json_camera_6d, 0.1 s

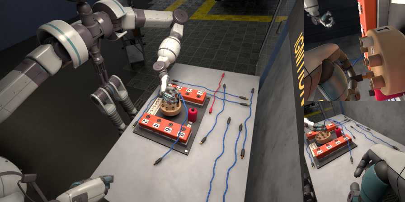R -202 287 551, -15 21 97, 98 -11 18, 6, tips 24 39 133, 26 77 135, 8 54 93. L 160 -6 906, 79 57 -21, 56 -55 62, 0, tips 24 -44 133, 28 -72 135, 8 -56 78. Base. Camera 807, -14 -70 -70
{"right": {"position": [-0.202, 0.287, 0.551], "rotation": [-0.141, -0.972, 0.188, 0.978, -0.108, 0.176], "gripper": 0.006, "thumb": [0.024, 0.039, 0.133], "index": [0.026, 0.077, 0.135], "middle": [0.008, 0.054, 0.093]}, "left": {"position": [0.160, -0.006, 0.906], "rotation": [-0.237, 0.611, 0.755, 0.559, -0.550, 0.620], "gripper": 0.000, "thumb": [0.024, -0.044, 0.133], "index": [0.028, -0.072, 0.135], "middle": [0.008, -0.056, 0.078]}, "base": [0.000, 0.000, 0.000]}

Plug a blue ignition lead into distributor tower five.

{"right": {"position": [-0.202, 0.287, 0.551], "rotation": [-0.141, -0.972, 0.187, 0.978, -0.108, 0.176], "gripper": 0.006, "thumb": [0.024, 0.039, 0.133], "index": [0.027, 0.077, 0.135], "middle": [0.008, 0.054, 0.093]}, "left": {"position": [0.160, -0.006, 0.907], "rotation": [-0.238, 0.610, 0.756, 0.560, -0.550, 0.620], "gripper": 0.000, "thumb": [0.027, -0.058, 0.125], "index": [0.030, -0.058, 0.128], "middle": [0.008, -0.056, 0.078]}, "base": [0.000, 0.000, 0.000]}
